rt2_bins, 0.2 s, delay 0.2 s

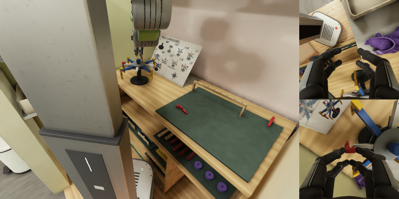R 660 -22 168, -1 -1 -100, -100 -3 1, 22, tips 18 -16 147, 18 22 147, -18 7 146, -18 -6 146. L 338 171 157, 2 -5 -100, 91 41 0, 39, tips 18 27 147, 18 -27 146, -18 -27 147, -18 27 146. Base. Camera -433 -276 558, 79 12 -60, 16 -99 0

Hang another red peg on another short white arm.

0 125 128 128 132 127 128 240 128 128 128 128 128 128 128 128 128 128 128 128 128 128 128 128 128 128 176 128 128 128 128 128 128 128 128 128 128 128 128 128 128 128
